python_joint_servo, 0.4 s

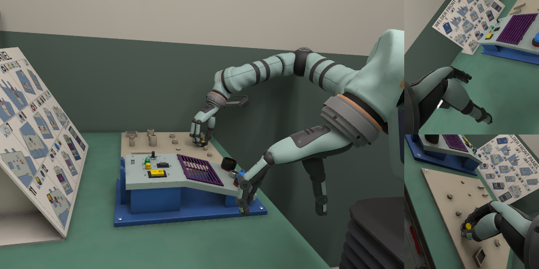R joints 42 106 -32 109 119 -45 1, 530 -385 13, 0 0 -100, 87 50 0, 12, tips 13 26 105, 20 52 106, 6 49 106. L joints 120 76 -83 132 97 -87 105, 503 132 104, 0 0 -100, -99 15 0, 81, tips 13 10 103, 17 -88 105, 3 -88 105. Torso joints 103. Base. Camera 661 447 294, -15 -94 -29, -99 13 7
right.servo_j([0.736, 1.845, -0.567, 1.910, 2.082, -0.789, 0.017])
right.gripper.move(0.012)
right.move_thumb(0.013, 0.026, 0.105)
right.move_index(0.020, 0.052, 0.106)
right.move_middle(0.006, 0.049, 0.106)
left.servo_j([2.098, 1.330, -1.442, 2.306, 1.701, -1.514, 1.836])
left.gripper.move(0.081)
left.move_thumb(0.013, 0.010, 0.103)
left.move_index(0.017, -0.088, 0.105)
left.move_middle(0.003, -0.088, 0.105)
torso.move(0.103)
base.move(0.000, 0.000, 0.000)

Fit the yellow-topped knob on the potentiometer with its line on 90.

right.servo_j([0.738, 1.855, -0.563, 1.913, 2.095, -0.793, 0.016])
right.gripper.move(0.000)
right.move_thumb(0.014, 0.044, 0.099)
right.move_index(0.019, 0.044, 0.103)
right.move_middle(0.005, 0.042, 0.102)
